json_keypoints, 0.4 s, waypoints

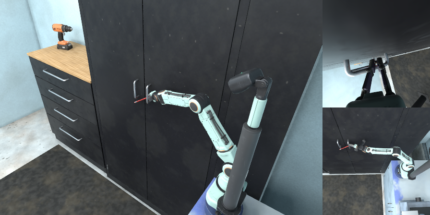R 574 -184 195, 70 -50 -51, -59 0 -81, 6. Camera -142 698 878, 49 -67 -55, -80 -60 2
{"arm": {"points": [489.6, -124.7, 256.2, 581.6, -184.3, 205.7, 566.5, -184.3, 184.8]}}

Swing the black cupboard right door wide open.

{"arm": {"points": [482.8, -101.4, 255.8, 577.3, -154.5, 203.2, 565.5, -155.4, 186.8]}}
